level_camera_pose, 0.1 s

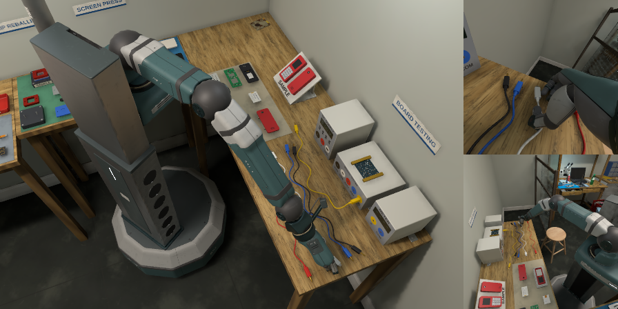R 268 1111 383, 41 90 13, 31 0 -95, 18, tips 17 23 106, 17 69 108, 6 44 75. Base. Camera 1908, -2 83 56, 100 2 0
R567778346541590513531500405018t500500500i500500500m500500500 B500500500

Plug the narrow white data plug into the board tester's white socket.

R566778346529595513542500409014t500503500i500498499
